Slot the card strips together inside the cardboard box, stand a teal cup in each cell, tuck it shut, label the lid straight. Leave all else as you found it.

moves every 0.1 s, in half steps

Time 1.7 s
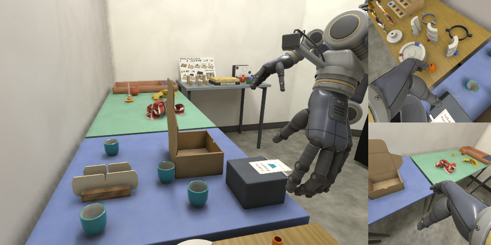C518 R581535472471588463421499561096t515488623i521606624m504606625r487607622l472604602e655556460 L548547345465587535507465593096t515512623i521394624m504394625r487393622l472396602e605497286

R503500501 L503498501
hold
Li501500500r500511501l500502501
Li502500500m501500500r500542494l502524507
Li502500500m502500500r502563467l506554496
Lm502500500r503551448l507561468
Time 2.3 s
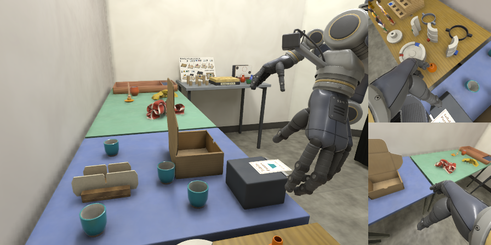C518 R581535472471588463421499561096t515488623i521606624m504606625r487607622l472604602e655556460 L548547345465587535507465593096t515512623i523395624m505394625r488438613l474423609e605497286

Lr502523457l505538455
Ll501510466
Ll500499484
Lr500500498
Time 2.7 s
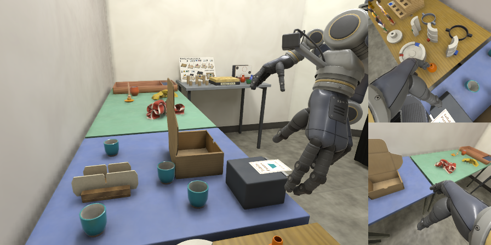C518 R581535472471588463421499561096t515488623i521606624m504606625r487607622l472604602e655556460 L548547345465587535507465593096t515512623i523394624m506394625r490461571l478461563e605497286

Lr500499496l501500496
Ri501500500r500489501l500498501 Lr500500498
Ri502500500m501500500r500458494l502476507 Lr500500498
Ri502500500m502500500r502437467l506446496 Lr500500498
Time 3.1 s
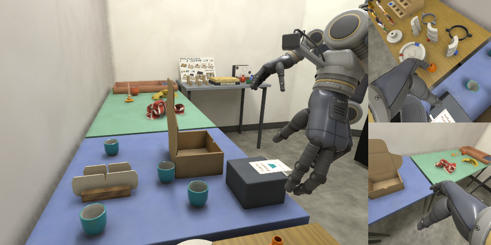C518 R581535472471588463421499561096t515488623i522605624m504606625r487590622l472597605e655556460 L548547345465587535507465593096t515512623i523394624m506394625r490460568l479461560e605497286

Rm502500500r503450447l507439468
Rr502477457l505462455
Rl501489465
Rl500500486
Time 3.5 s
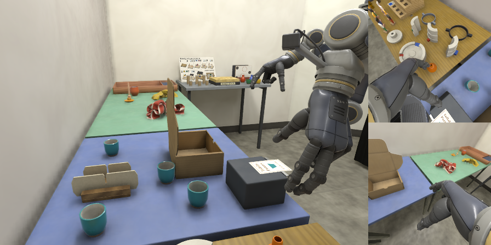C518 R581535472471588463421499561096t515488623i523606624m506606625r490539571l479538566e655556460 L548547345465587535507465593096t515512623i523394624m506394625r490460566l479461559e605497286

Rt500501500i501498501m500499500r500501495l500501494 Lt500499500i501502501m500501500
Rt500509501i500488501m500491500 L501498502502498499500t500491501i501512501m500509500
Rt500511501i500486501m500488500 L501498502503496498500t500488501i500514501m500512500
Rt500514501i500489500m500488500 L499498503509492495500t500486501i500512500m500512500
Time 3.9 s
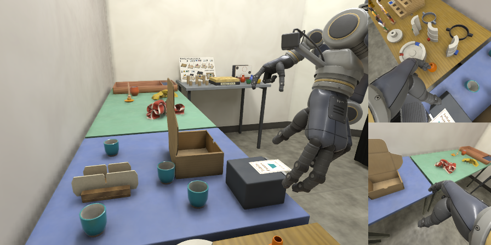C518 R581535472471588463421499561086t515495624i523594626m506598625r490540566l478539560e655556460 L548547346465586536506464593086t515505624i524406626m506402625r490460566l479461559e604497286

Rt500512500i500490499m500488500 L498496504513486490500t500489500i500510499m500512500
Rt500513500i500489500m500488500 L498494504516480488500t500491500i500511500m500512500
Rt500513500i500488500m500488500 L497492506520478486500t500490500i500512500m500512500
Rt500513500i500488500m500488500 L495492508521476485500t500488500i500512500m500512500e493502504
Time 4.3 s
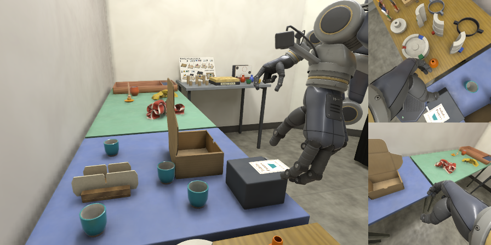C518 R581535472471588463421499561056t515511624i523581625m506583625r490540566l478539560e655556460 L547546347467585542490453587059t515491624i524419625m506417625r490460566l479461559e604499287

Rt500501500i501500500m500495500 L496494505520476483500t500489500i500505500m500511500e493486500
Rt500508499i500496499m500496499r500500499l501500498 L496494505522476482500t500491500i500505500m500505500
Rt500501500i500496500m500496500r500499500l501500499 L495492508523476484500t500497500m500504500
Rt500503500i500495500m500495500r500499500 L496492509521476485500t500501500i500501500m500501500
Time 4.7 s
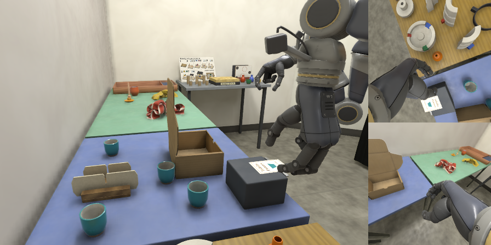C518 R581535472471588463421499561041t515519624i524575625m506576625r490540566l479539559e656556460 L546545348469581550467442574038t515480624i524427625m506426625r490460566l479461559e603499288

Rt500503500i500499500m500498500r500500501 L497494506521476485500t500494499i500504499m500505499e499492498
Rt501518497i499493499m500493498r500501498l500500499 L497494506523476484500t500499500i500501500m500501500e501484495
Rt500502500i500499500m500499500r500501500l500500501 L498492504523476484500t500492499i500504500m500503499r500499499l500500499
Rt500507499i500495500m500495500r500500499l500500499 L497492506523476484500t500501500i500498500m500498500r500499500l500500501
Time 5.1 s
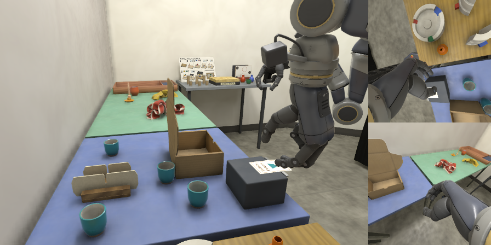C518 R581535472471588463421499561025t516529623i523569625m506570624r490540565l479539559e656556460 L544543350468576557448436556033t515477624i524429625m506429625r490460566l479461559e603498287

Rt499492501i501503500m500503501r500500501l500500501 L497494506520476483500l500500501
L497494506520476483500i500498500r500500501
Rt500494501 L497494506521476485500
L497494506523474484500
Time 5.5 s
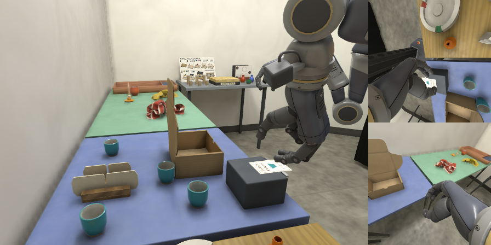C518 R581535472471588463421499561035t515522624i524572625m506572625r490540566l478539560e656556460 L543542351466570563431436534035t515478624i524428625m506428625r490460566l479461560e604502288

L498494508523474484500
Ri500500501 L498494508521476485500
L497494506521476485500
L498494508523476484500
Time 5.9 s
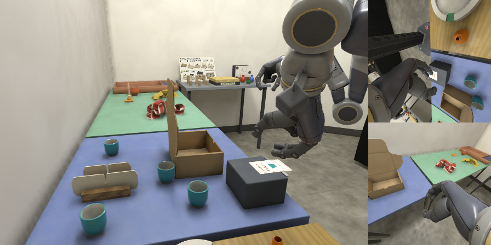C518 R581535472471588463421499561036t515521624i524572626m506573625r490540566l478539560e656556460 L542541353462563568419442509036t515478624i524428625m506428625r490460566l479461560e605507289

L498494508523476484500
L498494508521476485500
L497492506521476485500
L498494508523476484500
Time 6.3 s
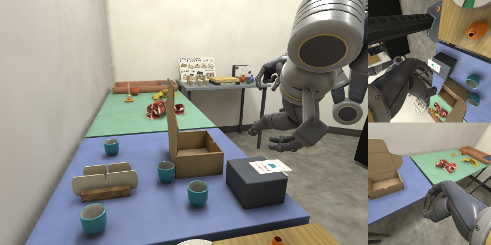C518 R581535472471588463421499561036t515521624i524572626m506573625r490540566l478539560e656556460 L541539355456556570413452485036t515478624i524428625m506428625r490460566l479461560e608512290

L498494508523476484500
L498494508520474483500
L498494508520474483500
L498492508521476485500
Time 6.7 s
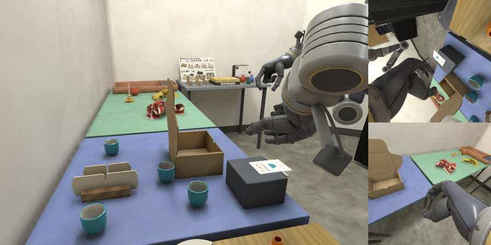C518 R581535472471588463421499561036t515521624i524572626m506573625r490540566l478539560e656556460 L539538356450551570414468461036t515478624i524428625m506428625r490460566l479461560e612517291

L498492508523476484500
L499494510523476484500
L499494510521476485500
L498492508521476485500
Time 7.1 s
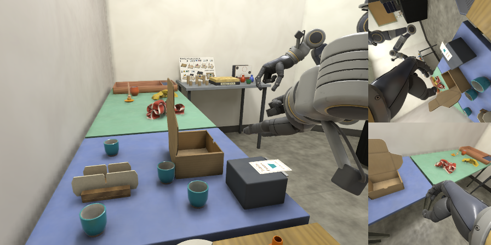C518 R581535472471588463421499561036t515521624i524572626m506573625r490540566l478539560e656556460 L538537358443546568420487442036t515478624i524428625m506428625r490460566l479461560e616523293

L498492508521476485500
L499494510523476484500
L499494510523476484500
L498492508521476485500
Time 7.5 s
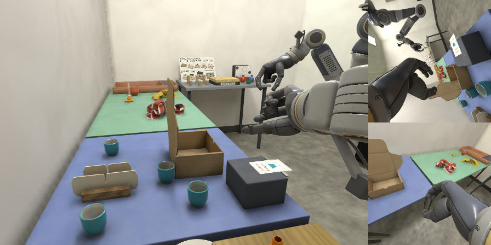C518 R581535472471588463421499561036t515521624i524572626m506573625r490540566l478539560e655556460 L537535360436542564432507427036t515478624i524428625m506428625r490460566l479461560e622530296

L497492511521476485500e527540530
L499494510520478486500e525542534
L500494507518480487500
L499494505513484490500
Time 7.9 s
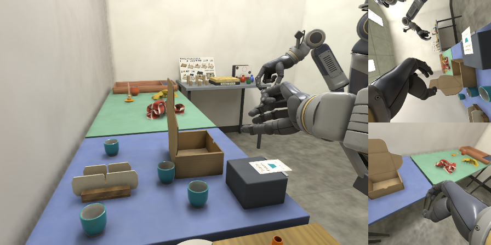C518 R581535472471588463421499561036t515521624i524572626m506573625r490540566l478539560e655556460 L536534361430540559447526419036t515478624i524428625m506428625r490460566l479461560e628537302

L500496504509490495500
L501498502505494497500
hold
hold
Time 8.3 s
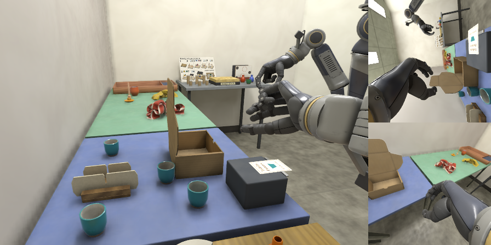C518 R581535472471588463421499561036t515521624i524572626m506573625r490540566l478539560e655556460 L535533362428540557452531418036t515478624i524428625m506428625r490460566l479461560e630539304

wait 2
L504498502
R504498502 L505498501
L505498501
R503498501
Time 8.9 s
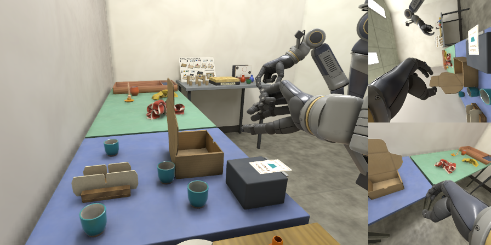C518 R582535473471588463421499561036t515521624i524572626m506573625r490540566l478539560e655556460 L536533362428540557452531418036t515478624i524428625m506428625r490460566l479461560e630539304

hold
hold
B501500500
B509499500
B522497500
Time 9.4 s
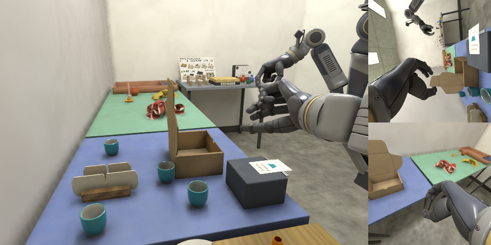C518 R580534473471588464421499561036t515521624i524572626m506573625r490540566l478539560e654556461 L535533362428539557452531418036t515478624i524428625m506428625r490460566l479461560e629539304

B535496501
L490504506 B545495501
B550494501
B549494500
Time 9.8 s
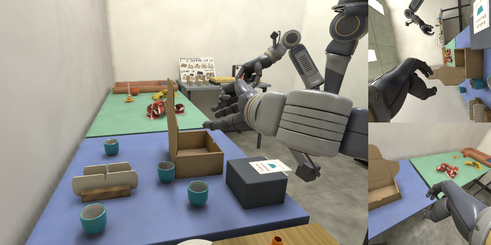C518 R560535479471589463420499561036t515521624i524572626m506573625r490540566l478539560e636556467 L514534369428540557452531418036t515478624i524428625m506428625r490460566l479461560e612539310

B542495500
B532497500
B519498501
hold
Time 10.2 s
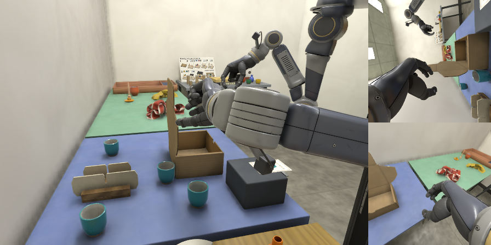C518 R548535483472589463420499560036t515521624i524572626m506573625r490540566l478539560e622556471 L502534372428540557452531418036t515478624i524428625m506428625r490460566l479461560e598539315

hold
hold
hold
hold
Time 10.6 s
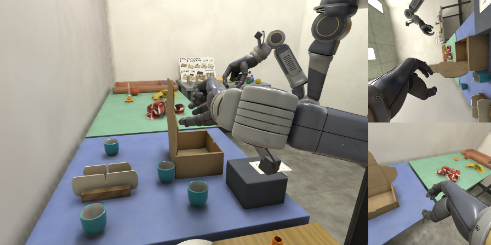C518 R549534483471588463420499560036t515521624i524572626m506573625r490540566l478539560e623556471 L504533372428539557452531418036t515478624i524428625m506428625r490460566l479461560e598539315

hold
R503500501
hold
hold
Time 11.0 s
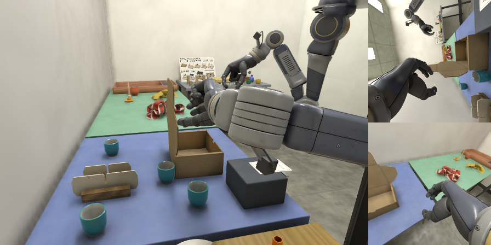C518 R549535483471588463420499560036t515521624i524572626m506573625r490540566l478539560e622556471 L503533372428540557452531418036t515478624i524428625m506428625r490460566l479461560e598539315

hold
hold
L496494505502500503500
L489482509506498506500e492496495
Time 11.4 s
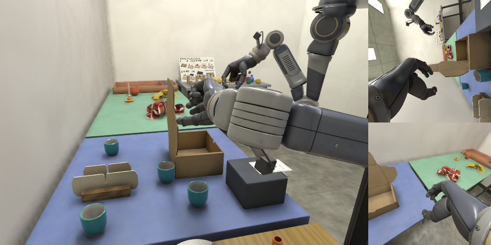C518 R549535483471588463420499560036t515521624i524572626m506573625r490540566l478539560e622556471 L502532373427538557452531418036t515478624i524428625m506428625r490460566l479461560e597539315

L481472516511496510500e489490490
L470460520516492516500e485488490
L459452522520488518500e481486491
L450446522521484520500e476484486
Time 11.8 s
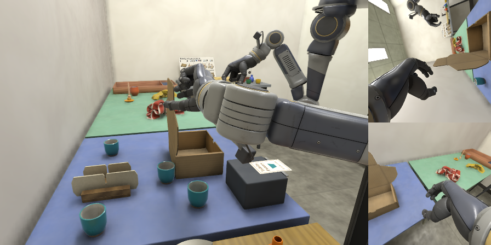C518 R549535483471588463420499560036t515521624i524572626m506573625r490540566l478539560e622556471 L494523377420522556454536419036t515478624i524428625m506428625r490460566l479461560e594536312

L442444520523480519500e471480487
L435448515523474515500e467478487
L429458509522468510500e463476489
L423474503518464503500e462474490
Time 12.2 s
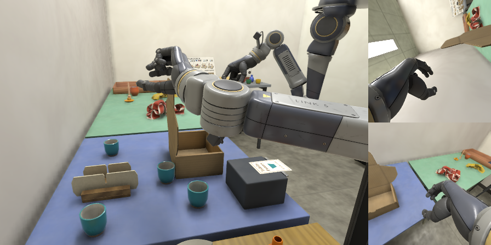C518 R549535483471588463420499560036t515521624i524572626m506573625r490540566l478539560e622556471 L478512379409506540467546417036t515478624i524428625m506428625r490460566l479461560e587531309

L420492498511460496500e458470492
L421514495503460489500e455470494
L427538494493460481500e454470497
L436558494487462473500e453468500
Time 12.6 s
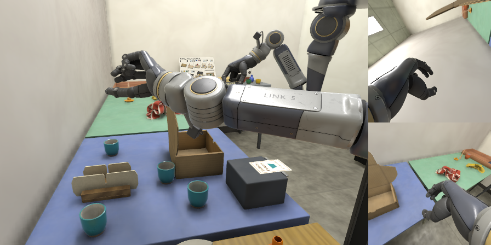C518 R549535483471588463420499560036t515521624i524572626m506573625r490540566l478539560e622556471 L461518377402517512498547412036t515478624i524428625m506428625r490460566l479461560e577524307

L450574494481466467500e455468503
L467586496474472464500e456468505
L484588496471478462500e459468505
L498588497468484461500e463470508
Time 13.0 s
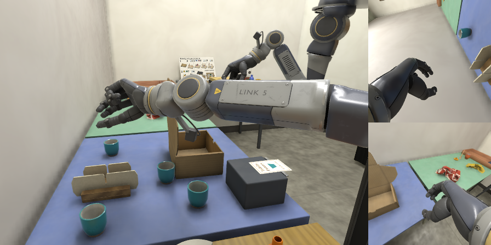C518 R549535483471588463420499560036t515521624i524572626m506573625r490540566l478539560e622556471 L454538375411543487526525407036t515478624i524428625m506428625r490460566l479461560e568517308

L510580497470490464500e466472509
L518568499472494468500e470474508
L521556500477496472500e475478508
L520540498482498478500e479482508
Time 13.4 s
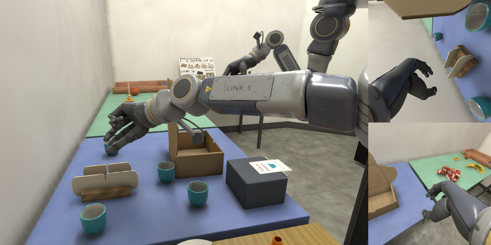C518 R549535483471588463420499560036t515521624i524572626m506573625r490540566l478539560e623556471 L458553374423558473533500405036t515478624i524428625m506428625r490460566l479461560e562512310

L515528498486500485500e486486504
L510514501492502491500e490492503
Le495498503
hold
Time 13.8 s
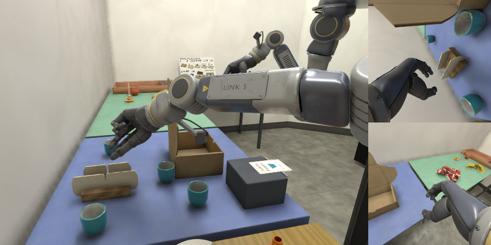C518 R549535483471588463420499560036t515521624i524572626m506573625r490540566l478539560e622556471 L460556374426561471532493405036t515478624i524428625m506428625r490460566l479461560e560511311

hold
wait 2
L496502505502502499500
L485506511503504498500
L475512521505506497500
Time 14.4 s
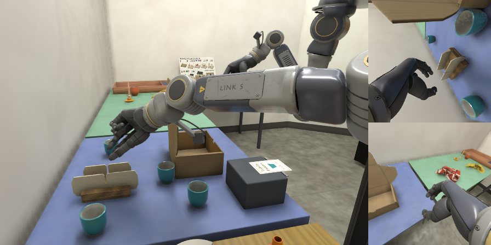C518 R549535483471588463420499560036t515521624i524572626m506573625r490540566l478539560e622556471 L458557375427562473530494405036t515478624i524428625m506428625r490460566l479461560e558509311

L469516530508508498500
L472518531510508497500
L477518528507508496500
L480518526507508496500
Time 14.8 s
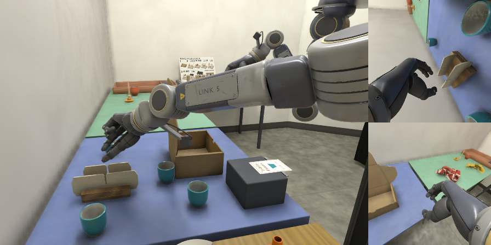C518 R549535483471588463420499560036t515521624i524572626m506573625r490540566l478539560e622556471 L451561381427566481525499403036t515478624i524428625m506428625r490460566l479461560e550503317

L479516524508508498500e468476533
L477520528508508498500
L482526532510508497500
L490524527508508498500
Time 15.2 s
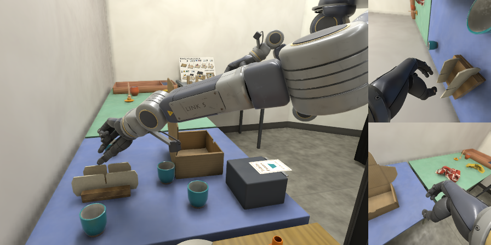C518 R549535483471588463420499560036t515521624i524572626m506573625r490540566l478539560e623556471 L446566387428569489519504402036t515478624i524428625m506428625r490460566l479461560e546507324

L497518515504506500500
L501508509
hold
L503498501500500500500
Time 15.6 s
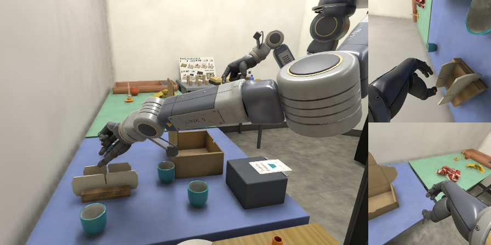C518 R549535483471588463420499560036t515521624i524572626m506573625r490540566l478539560e623556471 L445569390428569492516506402036t515478624i524428625m506428625r490460566l479461560e547513328

hold
Lt500496500i500503500m500503500
L502502499i500504500m500504500
L500508500t500496500i500504500m500504500
L497514502t500496500i500504500m500504500
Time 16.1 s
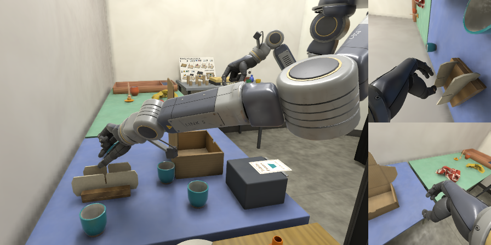C518 R549535483471588463420499560036t515521624i524572626m506573625r490540566l478539560e623556471 L445571390428569492516506402027t515474624i524432625m506432625r490460566l479461560e548514328

L494520501i500504500m500504500
L493522500t500497500i500504500m500504500
L496524500t500497500i500504500m500504500
L497518499t500497500i500504500m500504500
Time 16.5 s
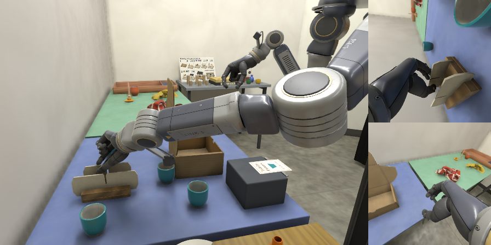C518 R549535483471588463420499560036t515521624i524572626m506573625r490540566l478539560e623556471 L443576390428569493516506402019t515470624i524437625m506437625r490460566l479461560e548519333

L500512500t500497500i500504500m500504500
Lt500497500i500505500m500504500
L503500501t500496500i500505500m500504500
Li500505500m500504500
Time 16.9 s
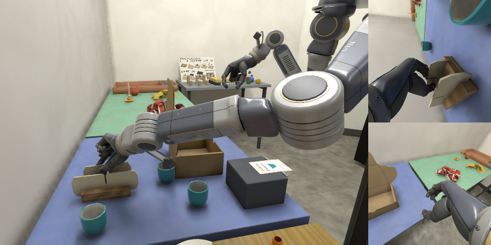C518 R549535483471588463420499560036t515521624i524572626m506573625r490540566l478539560e623556471 L443577389428569492516506402009t515466624i524443625m506442625r490460566l479461560e548520334

Lt500496500i500505500m500504500
Lt499496500i500505500m500504500
Lt499496500i500505500m500504500
Lt500496500m500504500
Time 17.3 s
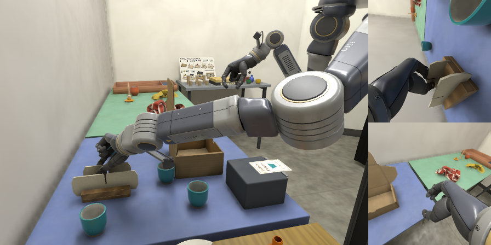C518 R549535483471588463420499560036t515521624i524572626m506573625r490540566l478539560e623556471 L443577389428569492516506402001t515463624i524447626m506446625r490460566l479461560e548520334

Lt500498499i499502499m500500499
Lt502485494i497508496m500505496r500500498l500500498
Lt503473488i496513494m499510494r500500497
R476506514 L502494499t504469484i496516492m499513493l501500497
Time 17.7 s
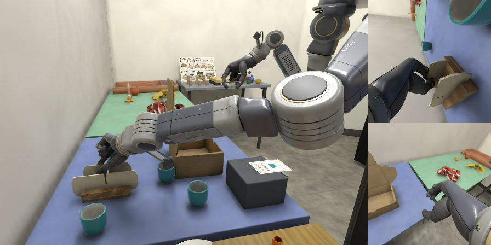C518 R549535483471588463420499560036t515521624i524572626m506573625r490540566l478539560e623556471 L443577389428569492516506402000t515461623i523448625m506447624r490460565l478461558e548520334

R437516535499500503500 L503486501t504471485r500500497
R416520538499500505500 L503474501i497517492m500513493r500500497l501499497e490476487
R417518525498500508500 L502462499i498518492r500500497
R430514507497500511500 L507452496504498495500r500500497l500500498
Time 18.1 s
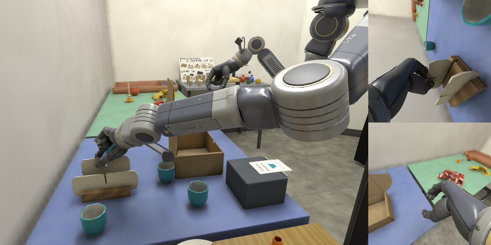C518 R531539490468587462420497560036t515521624i524572626m506573625r490540566l478539560e617555476 L443571389428569493517507402000t514460623i523448625m502448624r490460561l479460555e547516331

R442508492498500513500 L518448492508498490500r500500497l500500498
R455502478499500514500 L528446484512498488500
R462500467497502515500 L536448479517496485500t505470485i496516492r500499497l500499498
R470498457496502514500 L544452476523496480500e521476453
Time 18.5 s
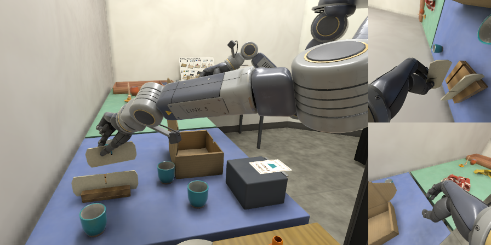C518 R520540484460582460421490560036t515521624i524572626m506573625r490540566l478539560e616555475 L449561386436577499520515403000t514460623i522448625m502449624r490459558l478459553e549509322

R476496451496500514500 L548454474525496476500
R482494446497500515500 L549456473525496476500i498518491r500499499l500499499
R486492441497500515500 L549456473525494476500
R491490438496500514500 L549454473525494476500
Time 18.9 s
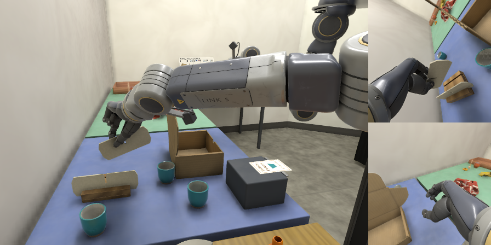C518 R516538472451577459422483561036t515521624i524572626m506573625r490540566l478539560e620556471 L460551380451586512528529409000t514461623i524449625m502449624r490458557l478458551e556505312

R495490436496500514500 L550454475526496473500t504470485i496516492r499499499
R495488433496500514500 L549454476526496473500e530488468
R496486430496500514500 L550456478525494476500e533488469
R501486430496500514500 L552458479525494476500e537494472
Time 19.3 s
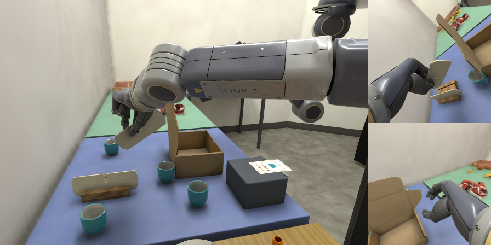C518 R514535457444571457424477561036t515521624i524572626m506573625r490540566l478539560e623556469 L472542376467590528538540417000t514461623i523449625m502449624r490458556l478458551e564503304

R505486430496500514500 L553458480525496476500e536496474
R507486429496500514500 L554460482525496476500
R508484426496498514500 L555460484527494475500i496517491r500499500
R509482428496498514500 L557464487527494475500
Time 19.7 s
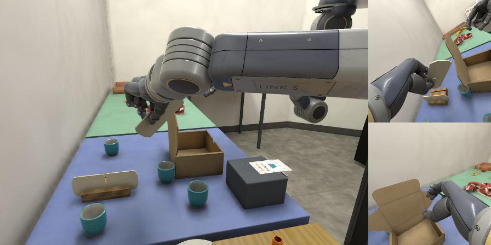C518 R515532440437564455427471561036t515521624i524572626m506573625r490540566l478539560e625556468 L484533372482587545550548428000t514461623i524449625m502449624r490457556l478458551e573503298

R511482428496500514500 L559468491525496476500e542500480
R513482427496500514500 L561470494525496476500
R513482427496500514500 L561472497524496474500
R512482430496500514500 L557476502524496477500
